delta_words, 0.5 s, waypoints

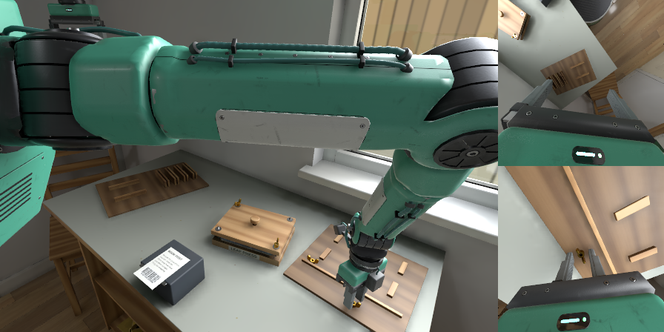R 263 584 460, 0 100 -1, 86 1 52, 30. L -470 73 855, 0 100 0, -100 0 -1, 110. Base. Camera 614, 1 45 90, 100 -1 0

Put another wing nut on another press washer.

R left 1 down 7 near 1 tipaway 0 L left 1 near 1 tipaway 0 B500500500
